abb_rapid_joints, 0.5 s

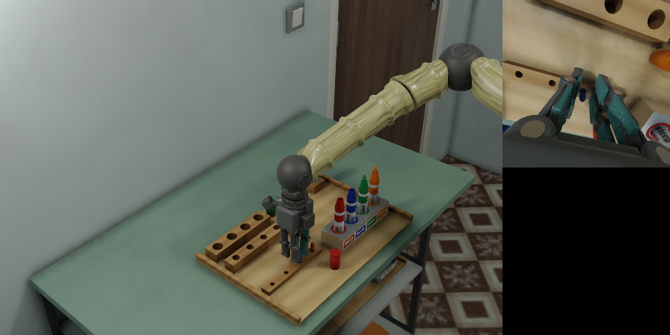R joints 100 24 66 97 97 70 -108, 745 8 53, -1 0 -100, -5 -100 0, 22. Torso joints 652. Camera 42 979 1105, 54 -63 -56, -77 -64 -3
MoveAbsJ [99.6,23.9,66.4,96.5,97.3,69.9,-107.7], vmax, fine, tool0;
g_MoveTo 21.6;
Set_torso [652.1];

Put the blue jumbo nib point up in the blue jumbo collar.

g_MoveTo 7.6;
